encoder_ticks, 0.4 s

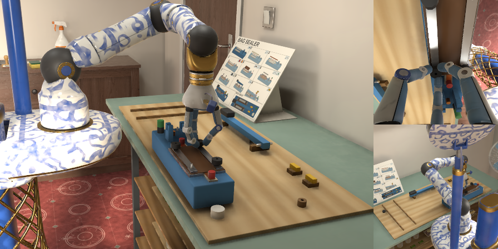R joints -12 66 -89 109 67 82 120, 372 -295 100, 0 0 -100, -82 57 0, 18, tips 0 -17 145, 17 3 146, -12 14 146. Torso joints 527. Base. Camera 13 -1195 470, 32 89 -32, 94 -33 2
1911,2796,1033,3290,2811,2976,3409,18,0,-17,145,17,3,146,-12,14,146,527,0,0,2048

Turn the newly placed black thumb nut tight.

1909,2796,1032,3290,2810,2977,3412,26,0,-21,145,21,6,145,-16,15,146,527,0,0,2048
